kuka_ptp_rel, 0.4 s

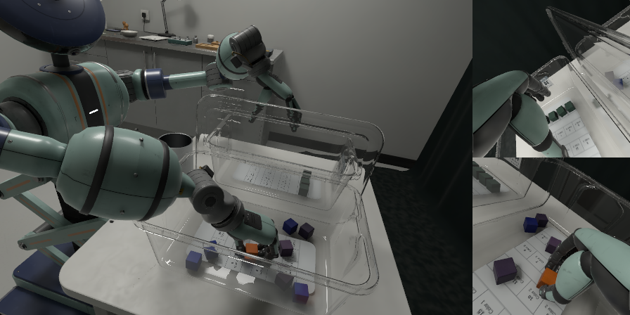R joints -55 144 42 92 109 -27 30, 644 -180 769, -2 16 -99, 95 32 3, 23, tips 15 27 125, 21 66 126, 4 65 125, -12 64 122. L joints 99 26 -65 87 63 -100 54, 616 101 949, 0 0 -100, -100 0 0, 96, tips 15 12 123, 21 -106 124, 4 -106 125, -13 -107 122. Torso joints 138. Camera 675 -570 1216, -19 84 -50, 96 27 9

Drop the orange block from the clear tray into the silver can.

R: PTP_REL {A1 1.37, A2 -0.48, A3 1.05, A4 0.09, A5 1.13, A6 -2.07, A7 -0.80}
R: GRIP(5.3)
R: SET_thumb({thumb_x 2.8, thumb_y 22.7, thumb_z -8.8})
R: SET_index({index_x -0.9, index_y -13.3, index_z -4.4})
R: SET_middle({middle_x -0.1, middle_y -8.2, middle_z -2.5})
L: PTP_REL {A1 0.02, A2 0.03, A3 0.02, A4 0.10, A5 0.01, A6 -0.05, A7 0.05}
